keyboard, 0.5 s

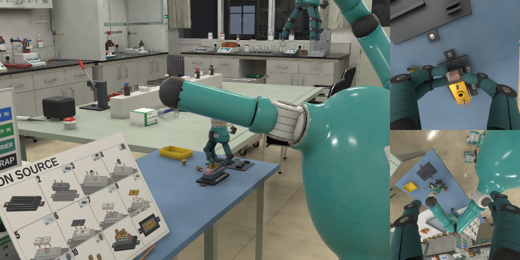R 342 60 1516, -23 97 -12, 48 1 -88, 126, tips 0 -75 146, 12 74 147, -12 74 147. L 82 524 1567, 0 100 1, 61 1 -79, 26, tips 0 22 130, 12 -20 131, -12 -21 131. Base. Camera 567, 0 24 97, 100 1 0

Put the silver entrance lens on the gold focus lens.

L> d50 r25 w51 q11
